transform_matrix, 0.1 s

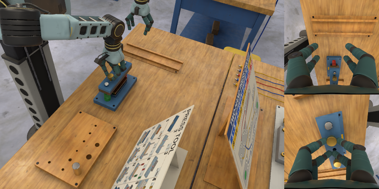R 423 -24 139, 0 0 -100, -98 20 0, 20, tips 19 -18 131, 19 18 131, -19 8 127, -19 -6 128. L 398 263 191, 0 0 -100, 100 1 0, 66, tips 19 41 131, 19 -41 131, -19 -41 131, -19 41 131. Camera 791 -629 803, -24 62 -74, 90 43 7
right matrix: -0.204 -0.979 0.001 0.423 -0.979 0.204 0.000 -0.024 0.000 -0.001 -1.000 0.139; gripper: 0.020; thumb: 0.019 -0.018 0.131; index: 0.019 0.018 0.131; middle: -0.019 0.008 0.127; ring: -0.019 -0.006 0.128
left matrix: -0.007 1.000 0.001 0.398 1.000 0.007 0.001 0.263 0.001 0.001 -1.000 0.191; gripper: 0.066; thumb: 0.019 0.041 0.131; index: 0.019 -0.041 0.131; middle: -0.019 -0.041 0.131; ring: -0.019 0.041 0.131

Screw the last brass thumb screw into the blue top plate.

right matrix: -0.780 -0.626 0.000 0.433 -0.626 0.780 -0.002 -0.030 0.001 -0.001 -1.000 0.137; gripper: 0.005; thumb: 0.019 -0.009 0.128; index: 0.019 0.004 0.126; middle: -0.019 0.005 0.127; ring: -0.019 -0.004 0.127
left gripper: 0.067; thumb: 0.019 0.042 0.131
